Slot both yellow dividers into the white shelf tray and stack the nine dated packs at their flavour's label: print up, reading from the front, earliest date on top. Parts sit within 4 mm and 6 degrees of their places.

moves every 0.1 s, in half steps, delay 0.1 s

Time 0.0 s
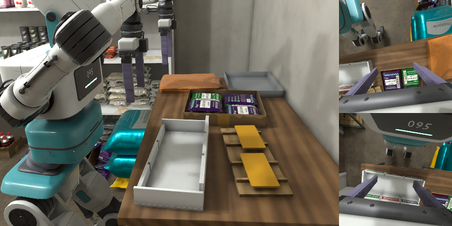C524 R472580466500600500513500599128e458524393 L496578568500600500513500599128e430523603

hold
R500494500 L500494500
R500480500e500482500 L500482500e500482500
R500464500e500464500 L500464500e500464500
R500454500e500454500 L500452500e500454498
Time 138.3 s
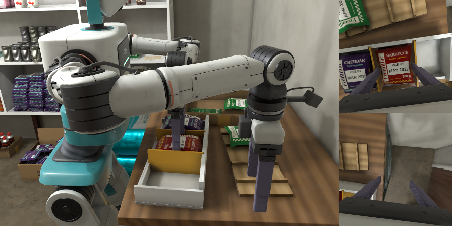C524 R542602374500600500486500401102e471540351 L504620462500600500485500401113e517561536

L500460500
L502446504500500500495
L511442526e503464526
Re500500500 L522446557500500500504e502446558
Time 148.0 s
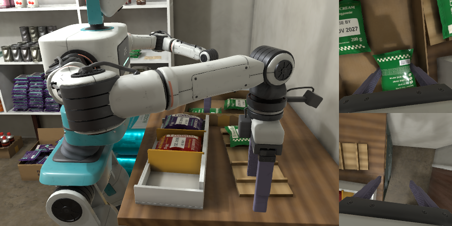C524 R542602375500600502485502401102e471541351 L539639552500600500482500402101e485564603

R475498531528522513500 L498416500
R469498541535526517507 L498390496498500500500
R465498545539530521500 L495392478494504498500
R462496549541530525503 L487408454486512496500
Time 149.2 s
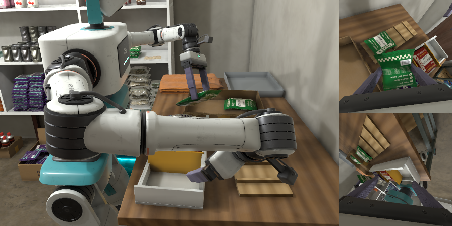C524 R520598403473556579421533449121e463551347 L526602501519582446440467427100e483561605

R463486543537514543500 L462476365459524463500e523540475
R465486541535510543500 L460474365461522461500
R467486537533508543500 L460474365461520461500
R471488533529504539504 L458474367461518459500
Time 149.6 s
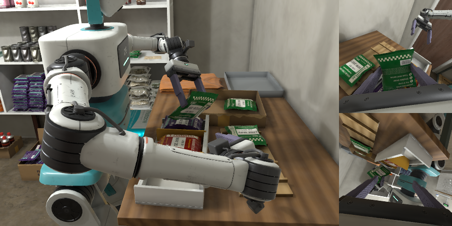C524 R512595412468523592408516464124e463555347 L518596472528557423420469448100e491573596

R477490525523502531500 L458472369461514457500
R483492519517502523500 L456470371461512455500e497638396
R490496510510500512500 L460470377461508457500e474638389
L464472387465506459500e459620393
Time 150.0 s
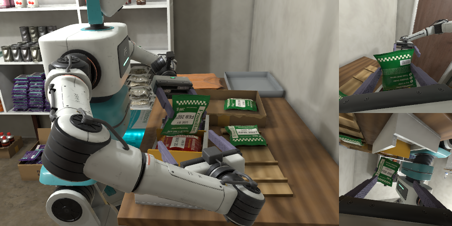C524 R507593417467501595405500467128e463558347 L509591444532524408408485464100e492599575

L469480411473504467500e457588413
R500500500500500500500 L476486439483500477500
L487492470490500488500
L494498490
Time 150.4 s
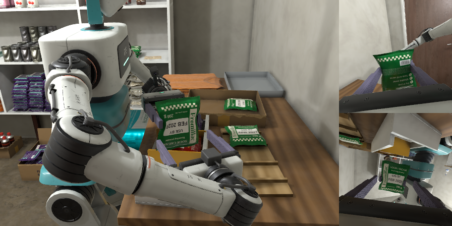C524 R507593417467500594406500467128e463558347 L504586428533501406406499467100e485613561

hold
hold
hold
R495500520492500498500
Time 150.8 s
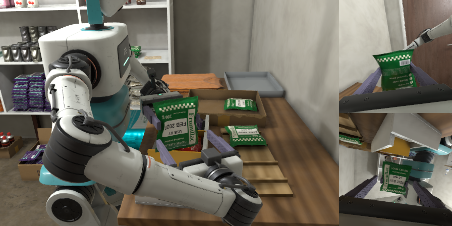C524 R507593417467500594406500467128e463558347 L504587427533500406406500467100e485613561

R491502540486500498500
R484502552488500498500
R482504555492500500500e490490496
R482504549e500494500
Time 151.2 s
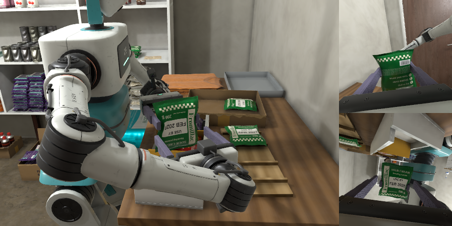C524 R504594426467508594406499467128e461556346 L504587427533500406406500467100e485613561

R487502540e500498500
R491502522
hold
R500500500
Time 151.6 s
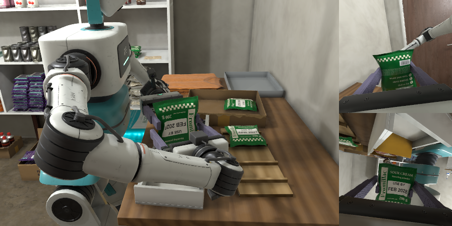C524 R502594433467508594406498467128e461556346 L504587427533500406406500467100e485613561

R500500500500500500471
hold
hold
hold
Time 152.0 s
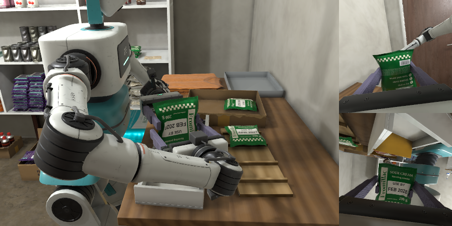C524 R502594433467508594406498467107e461556346 L504587427533500406406500467099e485613561

hold
hold
hold
hold
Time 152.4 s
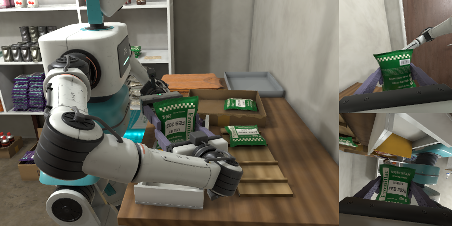C524 R502594433467508594406499467101e461556346 L504587427533500406406500467099e485613561

R500498500500500500494 L500500500500500498529
hold
R500500502
R500500502
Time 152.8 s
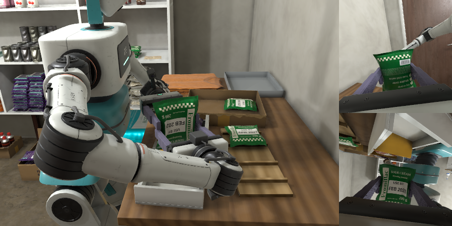C524 R502594433467509594406499467097e461556346 L504586427533500406406500467122e485613561

hold
hold
hold
hold
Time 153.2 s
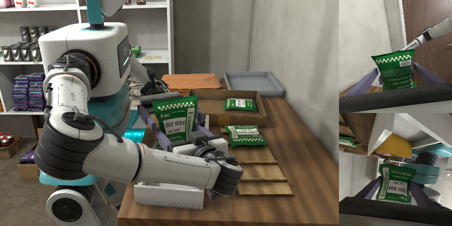C524 R502594433467509594406498467097e461556346 L504587427533500406406500467128e485613561

hold
hold
hold
hold
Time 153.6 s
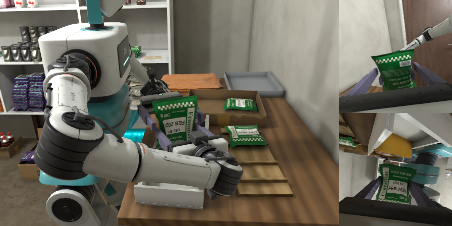C524 R502594433467509594406499467097e461556346 L504587427533500406406500467128e485613561

hold
hold
hold
hold
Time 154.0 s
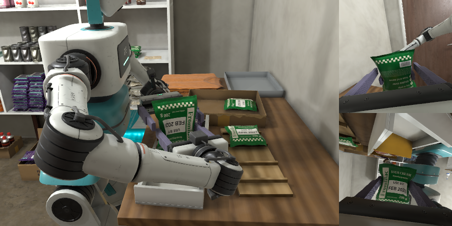C524 R502594433467509594406499467097e461556346 L504587427533500406406500467128e485613561

hold
hold
hold
hold
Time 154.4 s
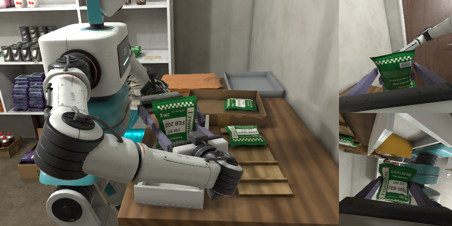C524 R502594433467509594406499467097e461556346 L504587427533500406406500467128e485613561

hold
hold
hold
hold
hold
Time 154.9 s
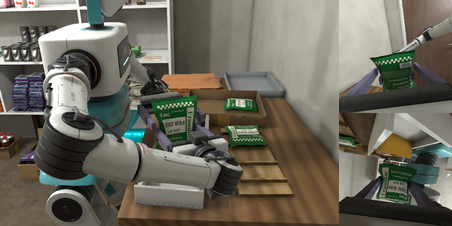C524 R502594433467509594406499467097e461556346 L504587427533500406406500467128e485613561

hold
hold
hold
hold
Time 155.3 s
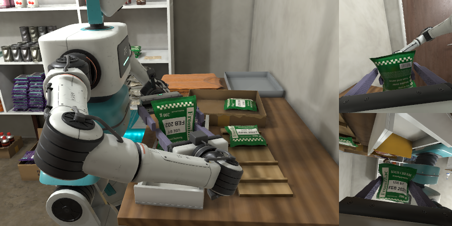C524 R502594433467509594406499467097e461556346 L504587427533500406406500467128e485613561

hold
hold
hold
hold
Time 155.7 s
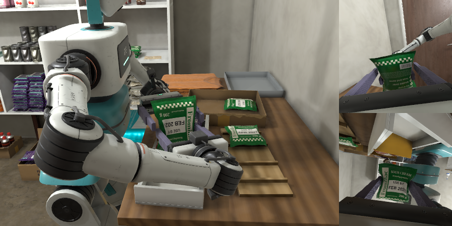C524 R502594433467509594406499467097e461556346 L504587427533500406406500467128e485613561

hold
hold
hold
hold
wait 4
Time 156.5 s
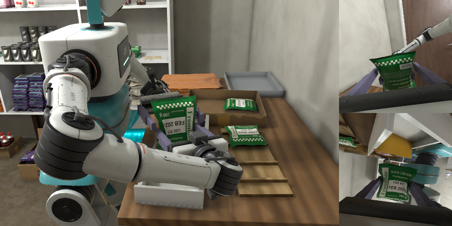C524 R502594433467509594406499467097e461556346 L504587427533500406406500467128e485613561

hold
hold
hold
hold
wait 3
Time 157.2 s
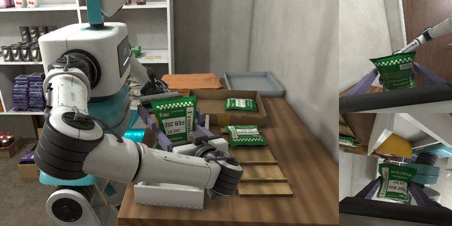C524 R502594433467509594406499467097e461556346 L504587427533500406406500467128e485613561

hold
R505498482500500498500 L493500522
R511498468496500494500 L487500544
R509504474489498484500 L488504552510500504500
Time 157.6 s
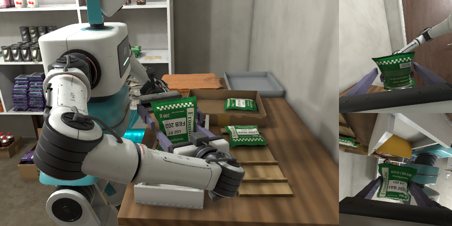C524 R503594429467511594406500467097e460555346 L502587432533500406406501467128e483612566

R502510486483496473500 L494510550522500509500
R498518496475494463500 L502516548534500513500
R496522502467490457500 L509522544544500515500
R496522502466488453500 L513524544550500516500e578396507
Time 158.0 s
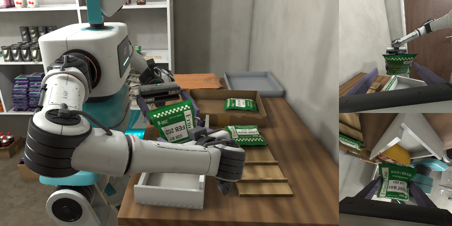C524 R503598428469536588410518461097e456553345 L502590442532525409406500467128e495597574

R498522502466484453500 L513524546551500518500e570392496
R498520500463482457500 L510522548551500518500e560394492
R498518500463478459500 L510522548551500518500
R496518500463476461500 L508520548551502518500
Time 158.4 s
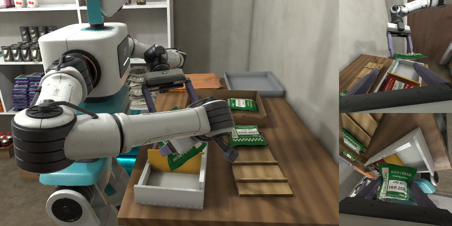C524 R502603428475567570426533442097e454551344 L505595453527561425406501466128e508574573

R496518498463474461500 L506520550551502520500
R498518498461472465500 L506520552551500520500
R498516496461470469500e536470511 L506518554551500518500
R498516496459468471500e546466515 L508516554551500518500
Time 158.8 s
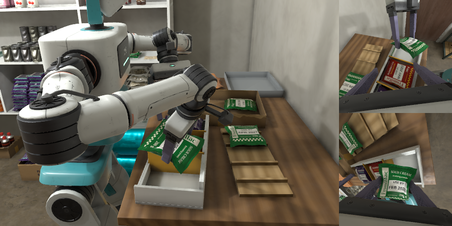C524 R502607428485589542450530419097e459547346 L507599464516587454406500467128e513558567

R498514496459466473500 L508514554549500518500
R498512496461466477500 L506514552549500518500
R498508496463470481500 L506510550546500515500
R498506496468476487500 L505506538536500513500
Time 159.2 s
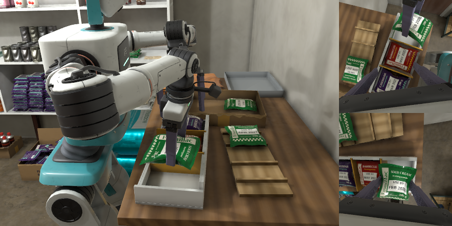C524 R502610427497599511476509403097e472540352 L509602476504599488406500467128e516550557

R500504498478482491500 L503504526524500509500
R500502498490490496500 L502504514512500502500
L500502504504500500500
L500500500
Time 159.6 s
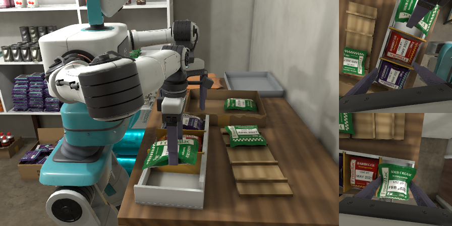C524 R502610426501600500485500401097e477537355 L509602480500600500405500467128e517548553

hold
hold
R500520502502502500494
R500542502504502500500
R500564502504500500500
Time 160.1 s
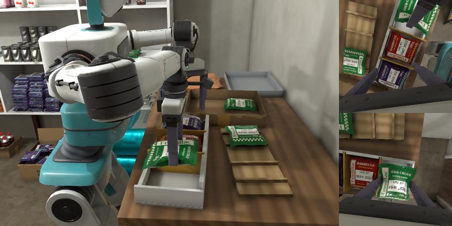C524 R502613426500600501484501401097e477539355 L509602480500600500405500467128e517548553

R500576502
R500580502
R500576500e514524504
R500560500
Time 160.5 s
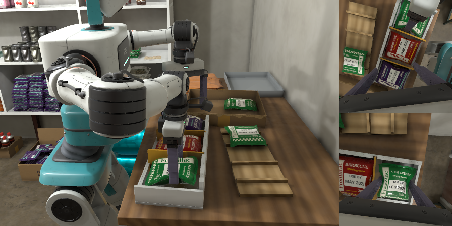C524 R502630427500600502484502401093e480546355 L509602480500600500406500467128e517548553

R500540500
R500520500
hold
R498502500
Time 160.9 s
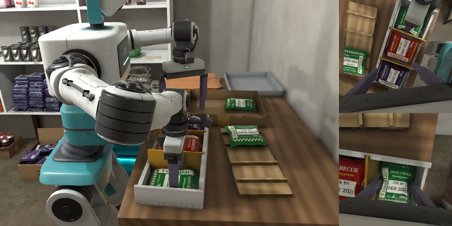C524 R502637427501600502484502401094e481548356 L509602480500600500406500467128e517548553

R498502500502500500490
R498502500502500500490
R498502500500500500490
R498502500500500500490
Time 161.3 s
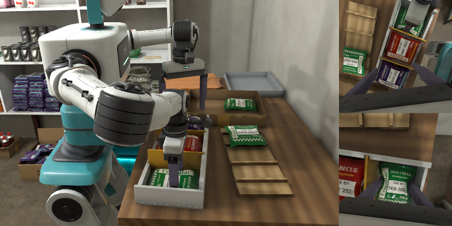C524 R502638427501600503484503401088e481548356 L509602479500600500406500467128e517548553

R498502500500500500490
R498502500500500502490
R500502502502500502490
R500502502502500500500
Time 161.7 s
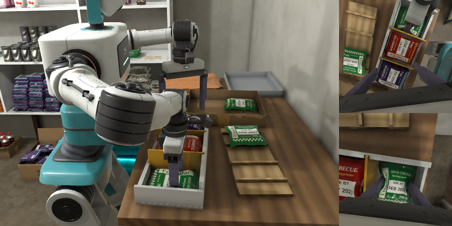C524 R502637427500600502484503401078e481548356 L509602480500600500406500467128e517548553

R500502500500500500517
R500496500
R500490500502500500531
hold
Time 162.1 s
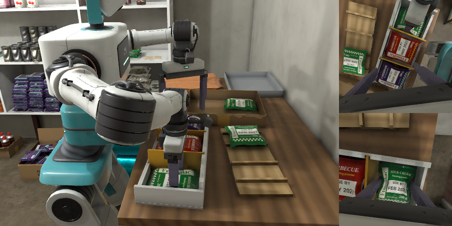C524 R502637426500600502484502401108e481548356 L509602480500600500406500467128e517548553

hold
R500498502
hold
hold
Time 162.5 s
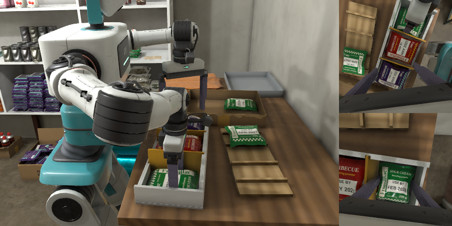C524 R502636426500600503484503401108e480548355 L509602479500600500406500467128e517548553

hold
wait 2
R500492500
R500484500500500500495
R500480500
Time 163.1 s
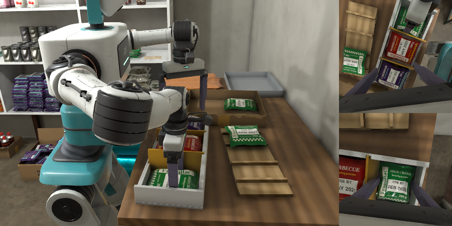C524 R502634426501600503484503401108e480547355 L509602479500600500406500467128e517548553

R500480500
R500474500
R498470498
R500480498
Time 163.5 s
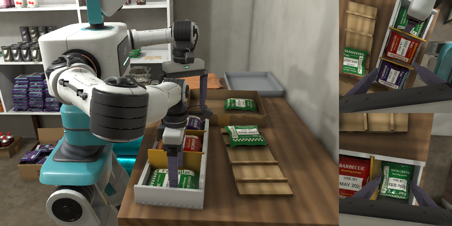C524 R502629426501600503484503401103e479545354 L509602480500600500406500467128e517548553

hold
R500500500
hold
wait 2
R500490500
